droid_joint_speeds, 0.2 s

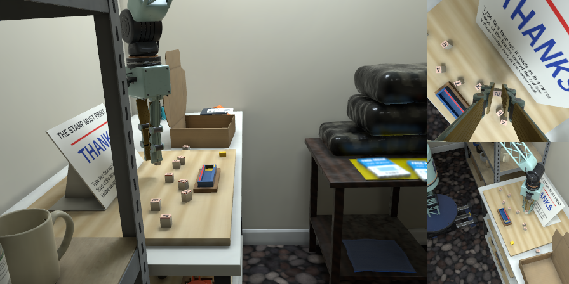R joints 48 58 74 0 48 -93, 669 -709 92, 0 0 -100, 71 -70 0, 21. Torso joints 198. Base. Camera 400 250 400, 10 -96 -28, -100 -9 -5

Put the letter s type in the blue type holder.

[0.03, -0.08, 0.13, 0.02, -0.05, 0.67, 1.00, 0.000, 0.000, 0.000, 0.00]
